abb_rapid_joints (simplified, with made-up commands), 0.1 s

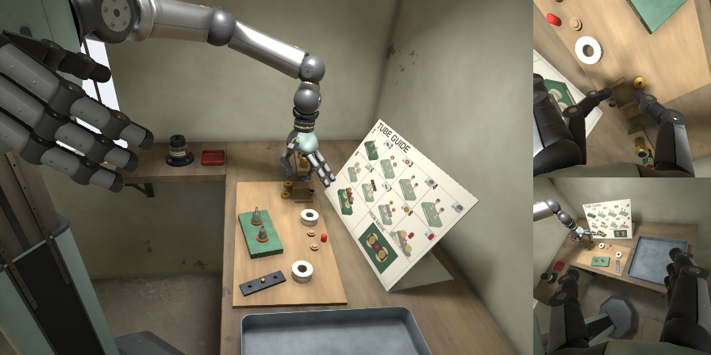R joints 95 58 -55 137 -64 11 -138, 439 -46 572, 35 71 -61, 82 -55 -17, 126, tips 0 -75 145, 23 74 147, 0 74 147, -23 74 147. L joints 0 79 -15 83 -73 -1 81, 375 582 121, 3 -14 -99, -100 3 -3, 31, tips 0 26 145, 23 -103 129, 0 -23 147, -23 -103 129. Torso joints 924. Base. Camera 707 -227 695, -40 73 -56, 87 49 3
T_ROB_R: MoveAbsJ [95.2,57.7,-54.6,137.1,-64.3,11.2,-138.3], v10, fine, tool0;
T_ROB_R: g_MoveTo 126.1;
T_ROB_R: Set_thumb [0.0,-75.3,145.1];
T_ROB_R: Set_index [23.0,73.6,146.7];
T_ROB_R: Set_middle [0.0,73.6,146.7];
T_ROB_R: Set_ring [-23.0,73.6,146.7];
T_ROB_L: MoveAbsJ [-0.3,79.0,-15.3,83.1,-72.5,-1.1,81.4], v10, fine, tool0;
T_ROB_L: g_MoveTo 31.0;
T_ROB_L: Set_thumb [0.0,25.7,145.5];
T_ROB_L: Set_index [23.0,-102.6,129.0];
T_ROB_L: Set_middle [0.0,-23.0,147.0];
T_ROB_L: Set_ring [-23.0,-102.6,129.2];
Set_torso [924.5];
Set_base [0.0,0.0,0.0];

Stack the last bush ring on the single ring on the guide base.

T_ROB_R: MoveAbsJ [95.2,57.8,-54.6,137.1,-64.2,11.3,-138.3], v10, fine, tool0;
T_ROB_L: MoveAbsJ [7.2,77.5,-20.4,80.0,-75.0,-5.4,63.4], v300, fine, tool0;
T_ROB_L: g_MoveTo 30.9;
T_ROB_L: Set_thumb [0.0,25.5,145.5];
T_ROB_L: Set_index [23.0,-102.5,129.1];
T_ROB_L: Set_middle [0.0,-23.1,146.9];
T_ROB_L: Set_ring [-23.0,-102.8,129.5];
Set_base [0.0,-0.1,0.0];
